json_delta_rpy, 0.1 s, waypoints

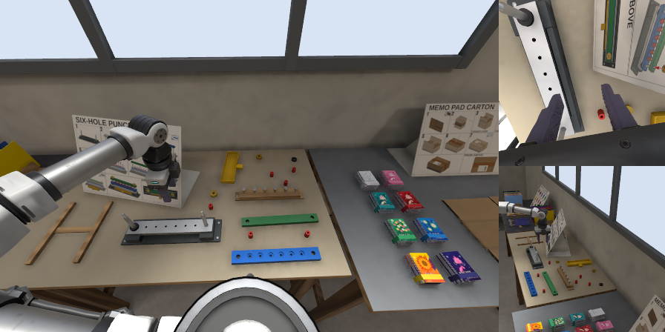R 623 237 140, 0 8 -100, 100 1 0, 50. Base. Camera 251 -2 613, 71 -2 -71, -3 -100 0

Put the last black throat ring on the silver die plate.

{"arm": {"position": {"x": 37.7, "y": -65.9, "z": -11.4}, "rotation": {"roll": 1.3, "pitch": 0.0, "yaw": -0.1}}, "base": {"forward": 0.3, "left": -0.3, "turn_left": 0.0}}
